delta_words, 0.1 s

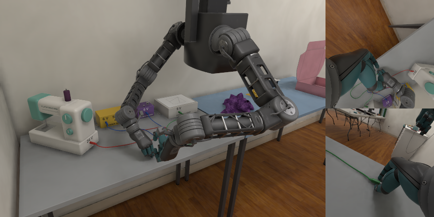R -59 628 883, 22 96 16, 59 0 -81, 10, tips 15 29 124, 15 65 125, 7 43 74, -10 40 66. L -29 447 692, -52 19 83, -3 -98 21, 15, tips 17 -26 106, 17 -68 108, 6 -43 74, -10 -41 66. Base. Camera 1443, 0 40 92, 100 -1 0

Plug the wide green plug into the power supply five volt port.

R right 0 tipaway 0 open 1t500500500i500500500m500500500r500500499 L right 0t500500500i500500500m500500500r500500500 B500500500
